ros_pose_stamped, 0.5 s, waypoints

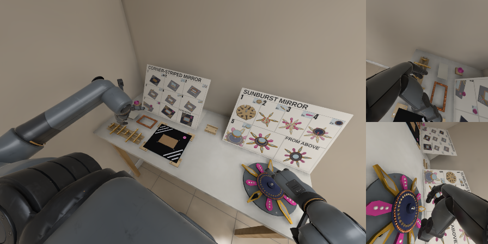R 469 -199 71, 54 -19 -82, 51 85 14, 26, tips 17 17 109, 27 75 110, 6 44 69, -13 41 61. L 375 510 164, 70 7 -71, 53 -72 45, 96, tips 17 13 122, 29 -106 123, 6 -107 125, -18 -107 121. Base. Camera 116 43 612, 57 36 -74, 54 -84 0
right_pose: {position: {x: 0.4693, y: -0.1988, z: 0.0706}, orientation: {x: 0.275, y: 0.913, z: -0.016, w: 0.300}}
right_gripper: {position: 0.0260}
right_thumb: {thumb_x: 0.0171, thumb_y: 0.0169, thumb_z: 0.1086}
right_index: {index_x: 0.0265, index_y: 0.0747, index_z: 0.1095}
right_middle: {middle_x: 0.0056, middle_y: 0.0440, middle_z: 0.0687}
right_ring: {ring_x: -0.0133, ring_y: 0.0412, ring_z: 0.0607}
left_pose: {position: {x: 0.3746, y: 0.5097, z: 0.1644}, orientation: {x: 0.852, y: 0.358, z: 0.366, w: 0.113}}
left_gripper: {position: 0.0960}
left_thumb: {thumb_x: 0.0169, thumb_y: 0.0127, thumb_z: 0.1220}
left_index: {index_x: 0.0291, index_y: -0.1060, index_z: 0.1235}
left_middle: {middle_x: 0.0056, middle_y: -0.1069, middle_z: 0.1246}
left_ring: {ring_x: -0.0180, ring_y: -0.1070, ring_z: 0.1210}
base: {forward: 0.0000, left: 0.0000, turn_left: 0.000}

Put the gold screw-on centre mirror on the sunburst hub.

right_pose: {position: {x: 0.4565, y: -0.2509, z: 0.0854}, orientation: {x: 0.117, y: 0.972, z: -0.044, w: 0.200}}
right_gripper: {position: 0.0291}
right_thumb: {thumb_x: 0.0177, thumb_y: 0.0149, thumb_z: 0.1084}
right_index: {index_x: 0.0267, index_y: 0.0775, index_z: 0.1094}
right_middle: {middle_x: 0.0056, middle_y: 0.0436, middle_z: 0.0748}
right_ring: {ring_x: -0.0133, ring_y: 0.0402, ring_z: 0.0661}
left_pose: {position: {x: 0.3749, y: 0.5095, z: 0.1644}, orientation: {x: 0.852, y: 0.358, z: 0.366, w: 0.112}}
left_thumb: {thumb_x: 0.0168, thumb_y: 0.0126, thumb_z: 0.1220}
left_index: {index_x: 0.0291, index_y: -0.1059, index_z: 0.1235}
base: {forward: 0.0000, left: -0.0001, turn_left: 0.000}
